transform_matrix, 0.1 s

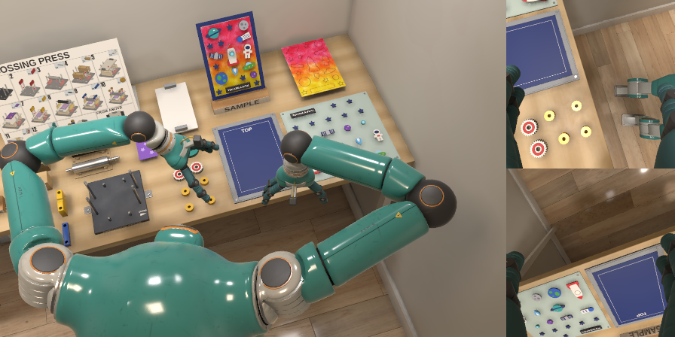R 335 -256 191, 1 0 -100, 1 100 0, 126, tips 0 -75 146, 12 74 147, -12 74 147. L 388 -33 218, 0 -58 -81, -100 0 0, 126, tips 0 75 145, 12 -74 147, -12 -74 147. Base. Camera -312 -244 1381, 52 7 -85, 6 -100 -4
right matrix: -1.000 0.010 0.009 0.335 0.010 1.000 0.005 -0.256 -0.009 0.005 -1.000 0.191; gripper: 0.126; thumb: 0.000 -0.075 0.146; index: 0.012 0.074 0.147; middle: -0.012 0.074 0.147
left matrix: -0.005 -1.000 0.002 0.388 -0.815 0.003 -0.580 -0.033 0.580 -0.005 -0.815 0.218; gripper: 0.126; thumb: 0.000 0.075 0.145; index: 0.012 -0.074 0.147; middle: -0.012 -0.074 0.147
base: 0.000 0.000 0.000

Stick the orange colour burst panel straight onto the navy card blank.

right matrix: -1.000 0.010 0.011 0.334 0.010 1.000 0.004 -0.255 -0.010 0.005 -1.000 0.192
left matrix: -0.006 -1.000 0.002 0.388 -0.815 0.004 -0.580 -0.033 0.580 -0.005 -0.815 0.218
base: 0.049 -0.030 0.080
